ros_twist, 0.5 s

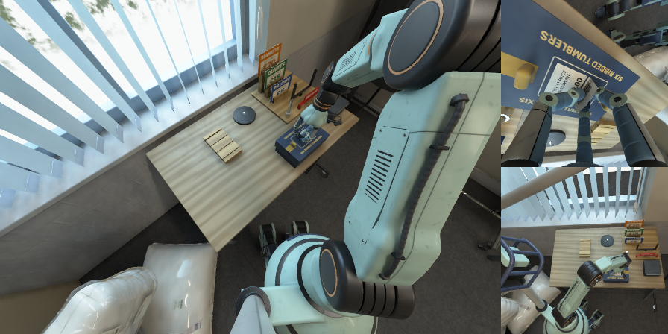R 429 -42 101, -17 20 -97, -60 76 26, 4, tips 0 -8 145, 8 6 147, -10 5 148. Base. Camera 35 205 691, 42 -3 -91, -7 -100 0

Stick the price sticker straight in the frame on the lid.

twist: {linear: {x: 0.000, y: 0.000, z: 0.000}, angular: {x: 0.00, y: 0.00, z: 0.00}}
gripper: {position: 0.014}
thumb: {thumb_x: 0.000, thumb_y: 0.000, thumb_z: 0.000}
index: {index_x: 0.013, index_y: 0.005, index_z: -0.001}
middle: {middle_x: -0.010, middle_y: 0.014, middle_z: 0.000}
cmd_vel: {linear: {x: 0.000, y: 0.000}, angular: {z: 0.000}}
